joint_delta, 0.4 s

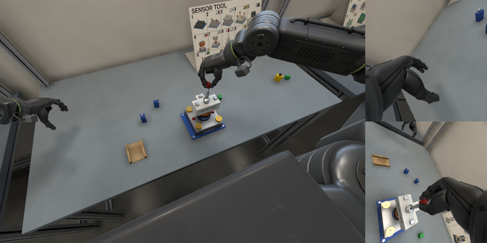R joints 95 82 -91 129 87 -57 8, 430 -251 228, -1 -2 -100, 77 64 -2, 7, tips 12 28 104, 21 46 106, 5 49 105, -9 36 47, -18 35 42. L joints 104 58 -123 98 81 -32 21, 571 262 132, 0 0 -100, -90 43 0, 66, tips 12 0 104, 20 -78 105, 5 -79 106, -8 -34 56, -18 -33 50. Torso joints 746. Base. Head -23 57. Camera 118 -27 583, 50 -21 -84, -39 -92 0

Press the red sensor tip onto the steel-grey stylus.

R499506500503501501496493t502516494i497491496m500493497r500500500l500500500 L500500500500500500500501t500500500i500500500m500499500r500500499l500500500 B500500500
